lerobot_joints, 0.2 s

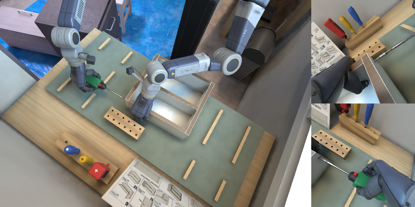R joints 37 76 -97 57 90 -60 26, 585 -196 115, -41 25 -88, 91 2 -42, 36, tips 14 19 125, 20 70 126, 4 71 125, -12 70 122, -28 69 109. L joints 5 42 -54 65 8 -68 45, 591 30 64, -4 1 -100, -100 1 4, 10, tips 15 -30 124, 18 -55 125, 5 -55 125, -12 -56 121, -27 -55 109. Torso joints 682. Base. Camera 798 170 840, -34 -12 -93, -49 87 7
{"right_j1.pos": 36.9, "right_j2.pos": 76.1, "right_j3.pos": -96.9, "right_j4.pos": 57.1, "right_j5.pos": 89.6, "right_j6.pos": -60.3, "right_j7.pos": 25.6, "right_grip.pos": 38, "right_thumb_x.pos": 13.8, "right_thumb_y.pos": 19.4, "right_thumb_z.pos": 124.7, "right_index_x.pos": 19.9, "right_index_y.pos": 70.5, "right_index_z.pos": 125.5, "right_middle_x.pos": 3.9, "right_middle_y.pos": 70.6, "right_middle_z.pos": 125.4, "right_ring_x.pos": -12.2, "right_ring_y.pos": 70.4, "right_ring_z.pos": 121.9, "right_little_x.pos": -27.5, "right_little_y.pos": 69.1, "right_little_z.pos": 109.1, "left_j1.pos": 5.1, "left_j2.pos": 42.4, "left_j3.pos": -53.6, "left_j4.pos": 65.0, "left_j5.pos": 8.4, "left_j6.pos": -67.9, "left_j7.pos": 45.4, "left_grip.pos": 10, "left_thumb_x.pos": 15.2, "left_thumb_y.pos": -29.8, "left_thumb_z.pos": 123.6, "left_index_x.pos": 18.4, "left_index_y.pos": -54.6, "left_index_z.pos": 124.6, "left_middle_x.pos": 5.1, "left_middle_y.pos": -55.1, "left_middle_z.pos": 124.7, "left_ring_x.pos": -12.3, "left_ring_y.pos": -55.7, "left_ring_z.pos": 121.0, "left_little_x.pos": -27.3, "left_little_y.pos": -54.7, "left_little_z.pos": 109.3, "t1.pos": 682.4, "forward.pos": 0.0, "left.pos": 0.0, "turn_left.pos": 0.0}

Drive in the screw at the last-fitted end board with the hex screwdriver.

{"right_j1.pos": 36.5, "right_j2.pos": 76.2, "right_j3.pos": -96.7, "right_j4.pos": 56.8, "right_j5.pos": 90.2, "right_j6.pos": -60.8, "right_j7.pos": 25.5, "right_grip.pos": 22, "right_thumb_x.pos": 15.7, "right_thumb_y.pos": 51.8, "right_thumb_z.pos": 114.7, "right_index_x.pos": 20.5, "right_index_y.pos": 54.5, "right_index_z.pos": 122.0, "right_middle_x.pos": 4.8, "right_middle_y.pos": 58.6, "right_middle_z.pos": 120.6, "right_ring_x.pos": -12.1, "right_ring_y.pos": 66.6, "right_ring_z.pos": 120.7, "right_little_x.pos": -27.0, "right_little_y.pos": 67.7, "right_little_z.pos": 108.7, "left_j1.pos": 4.8, "left_j2.pos": 42.4, "left_j3.pos": -53.5, "left_j4.pos": 64.3, "left_j5.pos": 8.9, "left_j6.pos": -68.0, "left_j7.pos": 45.7, "left_grip.pos": 0, "left_thumb_x.pos": 19.6, "left_thumb_y.pos": -60.8, "left_thumb_z.pos": 110.6, "left_index_x.pos": 19.3, "left_index_y.pos": -35.4, "left_index_z.pos": 115.7, "left_middle_x.pos": 5.1, "left_middle_y.pos": -44.2, "left_middle_z.pos": 118.9, "left_ring_x.pos": -11.6, "left_ring_y.pos": -52.7, "left_ring_z.pos": 119.3, "left_little_x.pos": -26.0, "left_little_y.pos": -53.4, "left_little_z.pos": 108.9, "t1.pos": 682.3, "forward.pos": 0.1, "left.pos": 0.0, "turn_left.pos": 0.0}
